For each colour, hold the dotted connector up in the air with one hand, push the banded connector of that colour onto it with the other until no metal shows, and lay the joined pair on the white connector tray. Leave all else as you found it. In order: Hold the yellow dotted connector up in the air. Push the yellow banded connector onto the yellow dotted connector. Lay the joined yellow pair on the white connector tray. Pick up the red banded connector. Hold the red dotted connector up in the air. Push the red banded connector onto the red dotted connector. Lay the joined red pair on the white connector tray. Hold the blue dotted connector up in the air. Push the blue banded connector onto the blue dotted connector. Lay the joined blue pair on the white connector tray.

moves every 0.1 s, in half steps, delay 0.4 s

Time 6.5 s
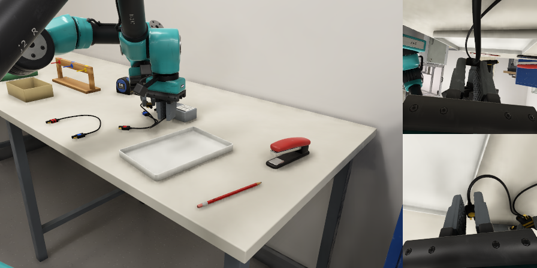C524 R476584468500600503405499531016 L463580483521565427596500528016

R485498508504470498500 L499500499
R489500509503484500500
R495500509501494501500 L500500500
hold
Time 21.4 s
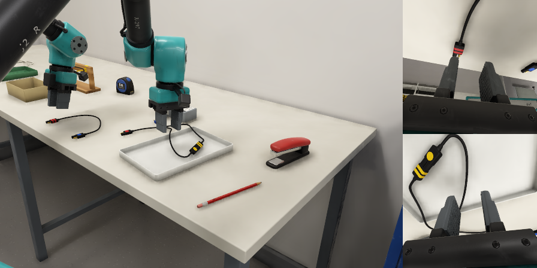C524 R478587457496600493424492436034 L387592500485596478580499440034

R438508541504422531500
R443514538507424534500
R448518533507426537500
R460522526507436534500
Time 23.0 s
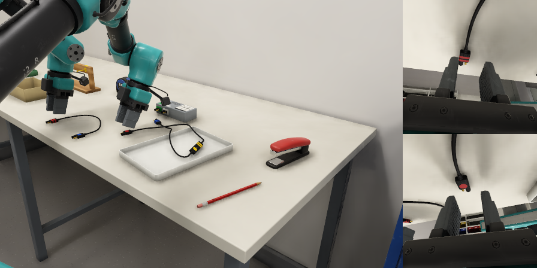C524 R445594479466590473563500422034 L385595501483597480575500433034

R500510500 L497512500
L500506500
hold
hold
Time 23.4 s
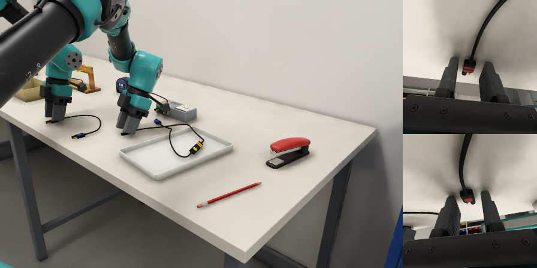C524 R444600480466590472563500422034 L383601501483596480576499435034

R501502501499500499466 L500504500500500500466
R503502503 L500506500
hold
hold
R501500499
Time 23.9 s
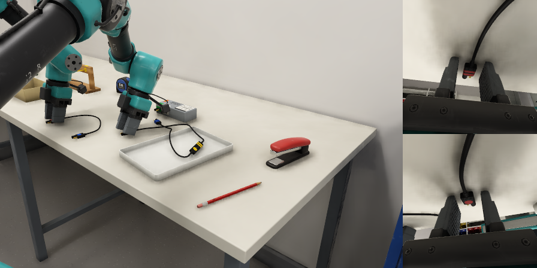C524 R444600480466590473563500422034 L383602501483596480576500435034

hold
R500500500
hold
R500500500 L500504497
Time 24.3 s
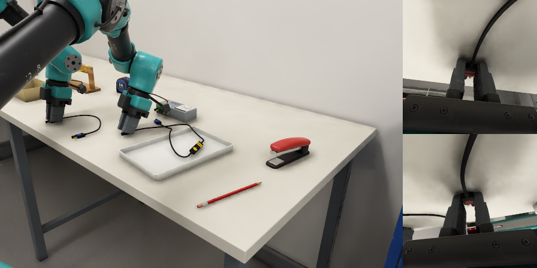C524 R444600481467590472563499422016 L382602501483597480576500435016

R500494500499502501500 L501498499499500499500
R501486499499506501500 L504490496497498494500
R504476496496516502500 L513478495494492486500
R507468493490528505500 L527466492489484476500
R510462490482542508500 L548460487484478464500
R513460482476554508500 L569458479480472451500
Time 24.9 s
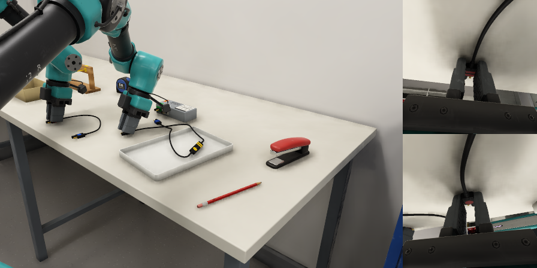C524 R444600481466590472563499422016 L383602501483597480576499435016

R519462477471562511500 L585464473475472444500
R526464472465566514500 L599466469474472440500
R530468471461564516500 L608470469475474442500
R534468466458562516500 L609470467477476446500
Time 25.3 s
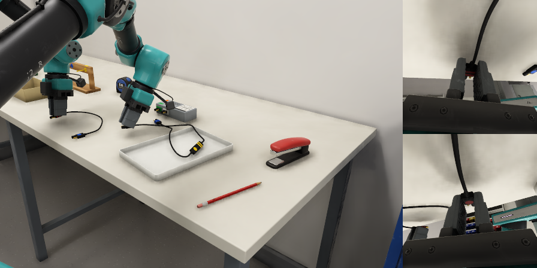C524 R446593479458586473545494411016 L389596499503596472581481444016

R537470463455558519500 L610476466478478450500
R538470462454558520500 L612478464477478451500
R541474462453556522500 L608480466477476454500
R544474461450554525500 L606480465479476458500
